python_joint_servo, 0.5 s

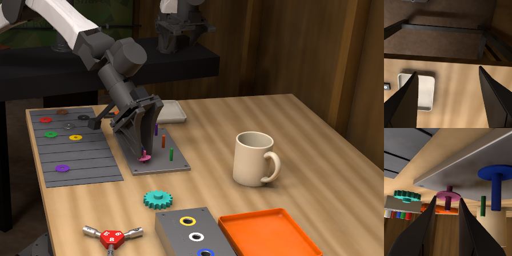R joints 23 62 52 17 93 0, 669 -51 853, 72 25 -65, -36 93 -3, 28. L joints 18 7 100 73 90 18, 308 207 963, 0 1 -100, -1 100 1, 75. Camera 1799 -567 1493, -79 44 -42, 46 89 7
right.servo_j([0.402, 1.075, 0.900, 0.303, 1.622, -0.001])
right.gripper.move(0.028)
left.servo_j([0.310, 0.127, 1.740, 1.272, 1.578, 0.318])
left.gripper.move(0.075)

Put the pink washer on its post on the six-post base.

right.servo_j([0.394, 1.083, 0.932, 0.256, 1.598, 0.013])
right.gripper.move(0.025)
